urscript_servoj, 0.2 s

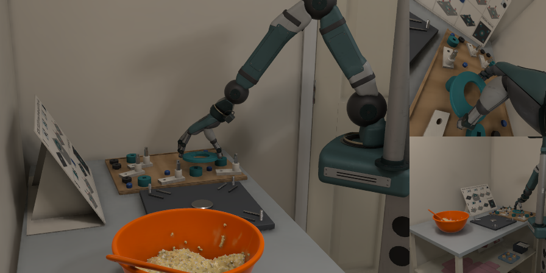R joints -20 21 124 -2 0, 528 186 60, 1 0 -100, 94 35 1, 96, tips 15 -18 119, 21 106 124, 4 106 125. Torso joints 609. Base. Camera -313 1590 606, 48 -83 -28, -86 -50 0
servoj([-0.3487, 0.3619, 2.1701, -0.0436, -0.0053])
rq_move(0)
set_thumb([0.015, -0.018, 0.119])
set_index([0.021, 0.106, 0.124])
set_middle([0.004, 0.106, 0.125])
set_torso([0.609])
set_base([0.000, 0.000, 0.0000])

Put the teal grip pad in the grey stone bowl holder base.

servoj([-0.4489, 0.3153, 2.2416, -0.0604, -0.0006])
rq_move(6)
set_thumb([0.015, -0.015, 0.120])
set_index([0.021, 0.102, 0.125])
set_middle([0.004, 0.105, 0.126])
set_base([0.000, 0.000, 0.0004])
